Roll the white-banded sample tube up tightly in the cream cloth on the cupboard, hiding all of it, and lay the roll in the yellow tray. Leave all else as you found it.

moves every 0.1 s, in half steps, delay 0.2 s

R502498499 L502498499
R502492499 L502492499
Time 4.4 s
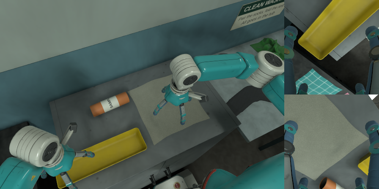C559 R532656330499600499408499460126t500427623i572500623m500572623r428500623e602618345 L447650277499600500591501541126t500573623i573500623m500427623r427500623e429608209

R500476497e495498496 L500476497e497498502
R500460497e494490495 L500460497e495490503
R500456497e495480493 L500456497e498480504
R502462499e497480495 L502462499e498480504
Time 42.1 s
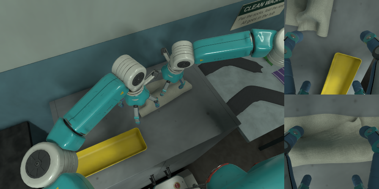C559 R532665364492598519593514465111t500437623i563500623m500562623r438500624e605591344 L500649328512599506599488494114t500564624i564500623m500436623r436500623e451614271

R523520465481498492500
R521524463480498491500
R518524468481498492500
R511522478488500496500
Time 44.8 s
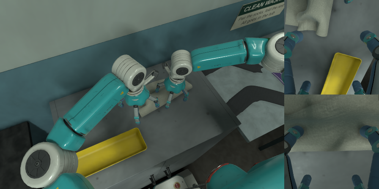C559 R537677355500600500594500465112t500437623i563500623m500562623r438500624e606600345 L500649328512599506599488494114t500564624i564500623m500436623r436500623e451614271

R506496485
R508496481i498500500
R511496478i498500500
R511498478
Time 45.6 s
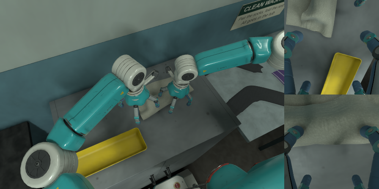C559 R541677348500600500594500465112t500437623i563500623m500562623r438500624e609597346 L500649328512599506599488494114t500564624i564500623m500436623r436500623e451614271

R504498491i497500501
hold
hold
hold
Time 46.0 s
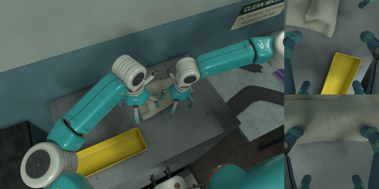C559 R542677346500600500594500465112t500437623i563500623m500562623r438500624e609596346 L500649328512599506599488494114t500564624i564500623m500436623r436500623e451614271

R501490498
R500480500
R495466507502500501500i499500500
R490458517505500503500i501500500
R477464543513500506500
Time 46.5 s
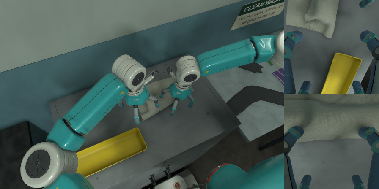C559 R541674347500600500594500465112t500437623i561500624m500562623r438500624e610595346 L500649329512599506599488494114t500564624i564500623m500436623r436500623e450614271

R465476563520500509500
R464486565520498509500
R471488555517498507500
R479490539513500506500
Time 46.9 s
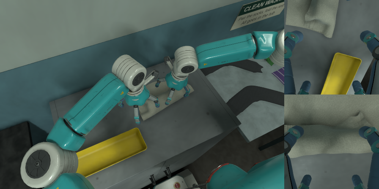C559 R536668357495599511594509466112t500437623i562500624m500562623r438500624e608593345 L500649328512599506599488494114t500564624i564500623m500436623r436500623e450614271

R488492524508500506500
R496496509503500502500
hold
hold
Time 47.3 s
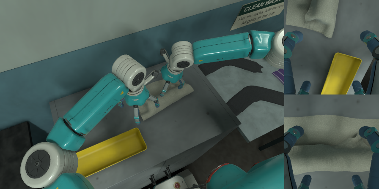C559 R531667365491598518593515467112t500437623i562500624m500562623r438500624e606594344 L500649328512599506599488494114t500564624i564500623m500436623r436500623e451614271

hold
R503502492498500499500 L500496497502500497500
R505510486493500495500 L500496497505500493500
R510524475486500492500 L496496495507502490500
R513534468480500491500 L493496495510504485500
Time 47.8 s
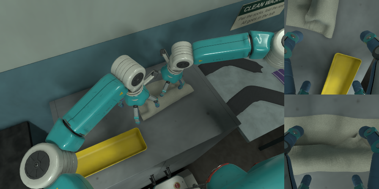C559 R532668365492598517593514467112t500437623i562500624m500562623r438500624e605594344 L500649328514599507599487494114t500564624i564500623m500436623r436500623e450615271

R514540470480502491500 L492494494515504479500
R512540476484502491500 L492494494518504474500
R506540485491500496500 L490494493518504474500
R503538492 L492494494518504474500
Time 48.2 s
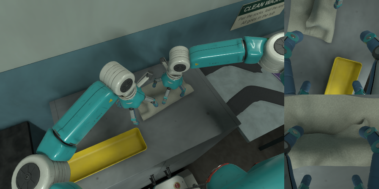C559 R534676358498600503594503465112t500437623i562500624m500562623r438500624e604599345 L499648328527595515596475490114t500564624i564500623m500436623r436500623e446618265

R502530497498500499500 L493494493517506473500
R501520498t500504500i497500500m500497500r503500500 L491494491518506471500
R501510498t500505500i496500500m500496500r504500500 L490494493520504472500
R501502498t500505500m500496500 L492496494518504474500
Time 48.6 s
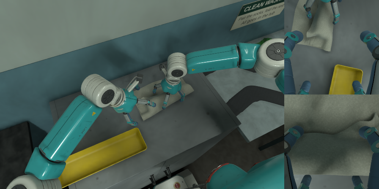C559 R535684357500600500594500465112t500437623i562500624m500562623r438500624e603605344 L498647327546585526589458482114t500564624i564500623m500436623r436500623e440625256

R501500498i496500500m500496500r504500500 L492496494518504474500
Rt500502500i496500500m500496500r504500500 L491496496518504471500
R501500498t500502500i496500500m500496500r504500500 L489496495518506471500
R501500498t500502500i496500500m500496500r504500500 L492496494518504474500
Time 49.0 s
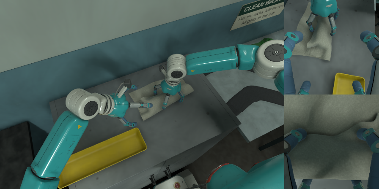C559 R535685357500600500594500465102t500442623i558500624m500558623r442500623e602606344 L496646326562570535578444472114t500564624i564500623m500436623r436500623e437633246

R501500498t500503500i496500500m500496500r504500500 L493496493518504474500
R501500498t500503500i496500500m500495500r504500500 L493494493518504474500
Rt500503500i496500500m500495500r504500500 L492496494520504472500
R501500498t500503500i496500500m500495500r504500500 L491496496520504472500
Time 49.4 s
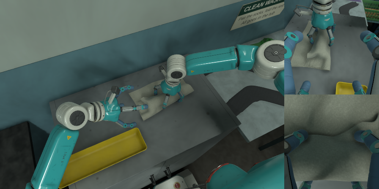C559 R535686357500600500594500465095t500445623i553500623m500553623r447500623e602606344 L494646325576550541564434461114t500564624i564500623m500436623r436500623e438642238

Rt500503500i496500500m500495500r505500500 L492496494518506474500
Rt500503500i496500500m500495500 L492496494518506474500
Rt500504500i495500500m500495500r505500500 L492496494517504473500
Rm500495500r505500500 L493496495517504473500
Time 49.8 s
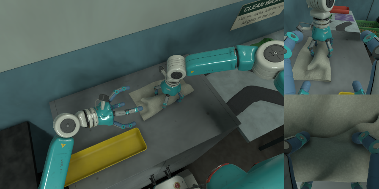C559 R535686357500600500594500465086t500448623i549500623m500548623r451500623e602607344 L493645325586528543549429448114t500564624i564500623m500436623r436500623e441652234

Rt500504500i495500500m500495500r505500500 L495498497516504477500
Rt500503500m500495500r505500500 L496498495513502482500
Rt500504500r505500500 L498496496509502487500
Rt500505500m500495500 L500496497506502492500
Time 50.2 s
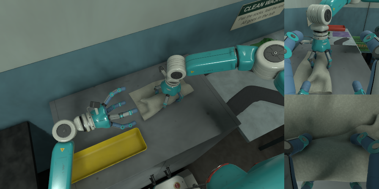C559 R535686357500600500594500465079t500452623i547500623m500545623r455500623e602607344 L491644324590506543534429439114t500564624i564500623m500436623r436500623e448661232

Rr505500500
L501498498
Rt500500499i500500499
hold
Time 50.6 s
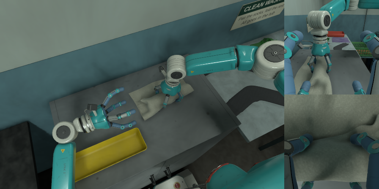C559 R535686357500600500594500465078t500453624i547500623m500545624r455500623e602607344 L491644324591500542530429436114t500564624i564500623m500436623r436500623e450664232

Rr500500499
Rt500504500i495500500r504500499
Rt500510500i486500499m500487498r513500498
Rt500516498i478500497m500479495r521500496
Rt500517498i476500496m500477495r523500495 L501496498
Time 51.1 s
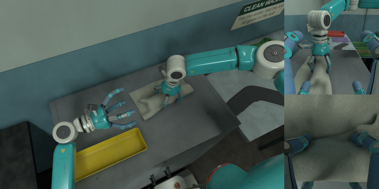C559 R535686357500600500594500465078t500452623i547500623m500544624r455500623e602607344 L491644324591500542530429436114t500564624i564500623m500436623r436500623e450664232

Ri476500496m500477495r523500495
Rt500517498
Rr523500495
hold
hold
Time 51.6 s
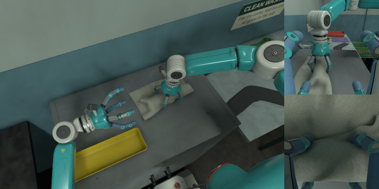C559 R535686357500600500594500465074t500455623i545500623m500543623r457500623e602607344 L491644324591500542530429436114t500564624i564500623m500436623r436500623e450664232

hold
R502486497498502499500
R503472492492504497500
R505450486482508495500 L502496497
R507434480473516493500
R505430476465526495500
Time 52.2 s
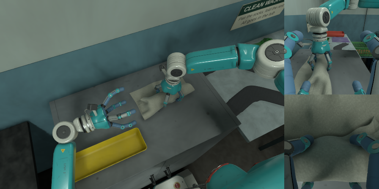C559 R535682356502600495593497463074t500455623i545500623m500543623r457500623e602606344 L491644324591500542530429436114t500564624i564500623m500436623r436500623e450664232

R500436473458538497500
R496448475456544500500
R495458477456546503500
R495462477456546503500r523500495
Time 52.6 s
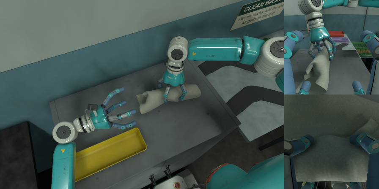C559 R536669350501595468582481446074t500455623i545500623m500542623r457500623e603604345 L491644324591500542530429436114t500564624i564500623m500436623r436500623e450664232

R495462477456546503500
R495462477457544506500
R497466476457544509500e553520515
R499468477455542515500t500516497i476500495e563526515
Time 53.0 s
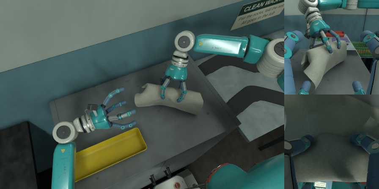C559 R533660344480577440558460429073t500455623i545500623m500542623r457500623e610608347 L491644324591500542530429436114t500564624i564500623m500436623r436500623e450664232

R498470479456540520500
R498474482457536526500
R498478482460534533500
R500482483462534537500
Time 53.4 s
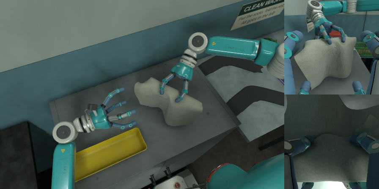C559 R532654340454554430544445429073t500455623i545500623m500542623r457500623e621613350 L491644324591500542530429436114t500564624i564500623m500436623r436500623e450664232

R500484483463532538500t500516497
R498484482462530539500
R497484480462530539500r523500495
R498486479462532539500
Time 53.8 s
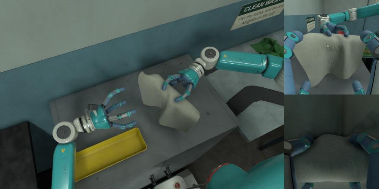C559 R531649336427518434543437435073t500455623i545500623m500542623r457500623e636628348 L491644324591500542530429436114t500564624i564500623m500436623r436500623e450664232

R498486482465530536500
R499488484471524531500
R498490489479518522500
R499494494489510512500m500477494
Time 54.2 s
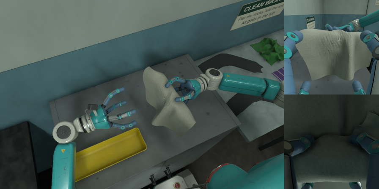C559 R530646333414479453548433443072t500456623i545500623m500542623r457500623e645649339 L491644324591500542530429436114t500564624i564500623m500436623r436500623e450664232

R501496496
Rm500477495
R500498497
hold
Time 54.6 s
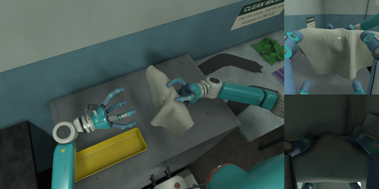C559 R529644332413469460549433445072t500455623i545500623m500541623r457500623e645658333 L491644324591500542530429436114t500564624i564500623m500436623r436500623e450664232

hold
hold
hold
hold
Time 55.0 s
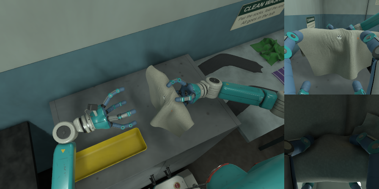C559 R529645332413470460549433445072t500455623i545500623m500541623r457500623e645658333 L491644324591500542530429436114t500564624i564500623m500436623r436500623e450664232

hold
hold
hold
hold
